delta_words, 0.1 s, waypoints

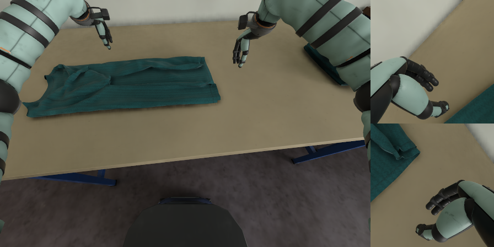R 196 285 417, 2 96 -28, -7 28 96, 28, tips 13 19 104, 17 60 105, 3 60 105. L -304 274 521, 0 100 4, 20 4 -98, 29, tips 13 -18 104, 18 -60 105, 3 -60 105. Base. Head 0 40. Camera 360, 0 87 49, 100 0 0

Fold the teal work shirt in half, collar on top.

R right 2 away 1 tipaway 0 close 1t500500500i500500500m500501500 L right 2 up 1 away 1 tipaway 0 open 1t500500500i500500500m500499500 B573454400 E497500
